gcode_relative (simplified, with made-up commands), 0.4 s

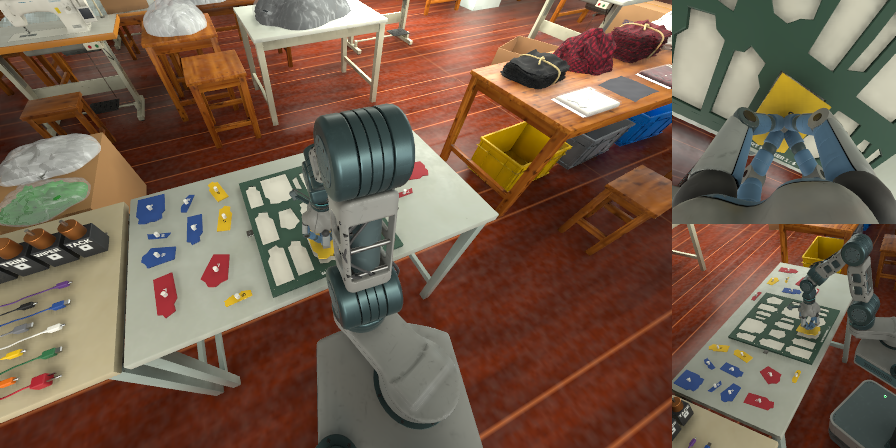R 447 168 59, 0 1 -100, 13 -99 -1, 5, tips 0 -12 156, 12 0 157, 0 12 157, -12 0 157. Base. Head -4 54. Camera 13 159 722, 59 -4 -81, -6 -100 0

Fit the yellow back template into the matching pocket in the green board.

G91 G1 X-0.5 Y-0.3 Z-7.8 A-0.1 B0.0 C1.2 S0.0
